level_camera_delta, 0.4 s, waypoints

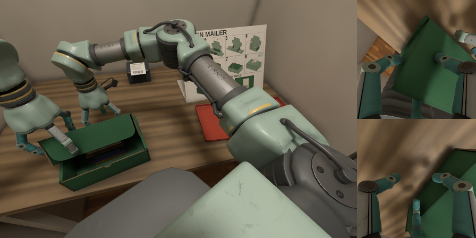R -280 437 382, -1 100 0, 42 0 -91, 73, tips 0 -45 147, 39 22 147, -39 22 146. L -313 354 220, 5 100 -8, -1 8 100, 77, tips 0 50 146, 35 -20 146, -42 -25 146. Base. Head -36 49. Camera 1303, 0 75 66, 100 0 0

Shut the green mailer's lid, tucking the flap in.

R500500500500500500501t500500500i500500500m500500500 L502507503508498505480t500493500i497502500m506504500 B500500500 E501500
